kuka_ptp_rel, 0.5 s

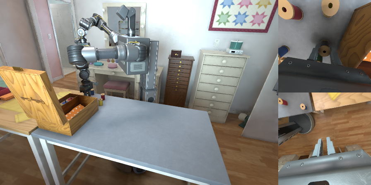R joints 137 42 -122 124 -73 29 107, 430 -300 332, 0 1 -100, 87 -50 -1, 15. L joints 91 8 -115 107 -65 -6 154, 436 74 53, 0 0 -100, 55 83 0, 35. Torso joints 778. Base. Camera 375 1159 590, -30 -85 -42, -95 32 3

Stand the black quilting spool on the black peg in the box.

R: PTP_REL {A1 -0.13, A2 -0.12, A3 -0.02, A4 -0.11, A5 0.05, A6 -0.06, A7 0.00}
L: PTP_REL {A1 9.89, A2 3.10, A3 5.45, A4 4.87, A5 -4.10, A6 10.04, A7 5.74}
L: GRIP(28.3)
